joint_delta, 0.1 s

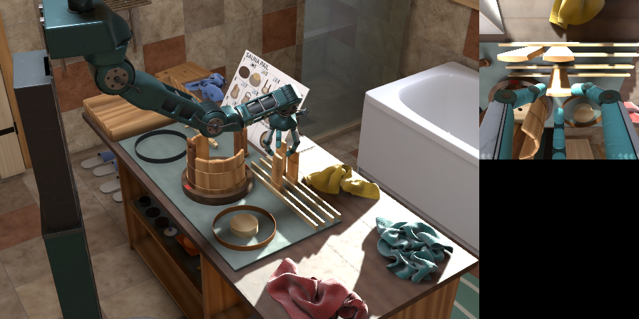R joints -7 45 55 36 -89 116, 605 129 1024, -8 -2 -100, -24 -97 4, 47, tips 0 -32 152, 27 16 152, -27 16 152. Torso joints 825. Base. Camera -20 -1516 2184, 23 79 -56, 96 -29 -1

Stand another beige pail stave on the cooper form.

R500498493500508495498t500502500i498499500m502499500 B500500500
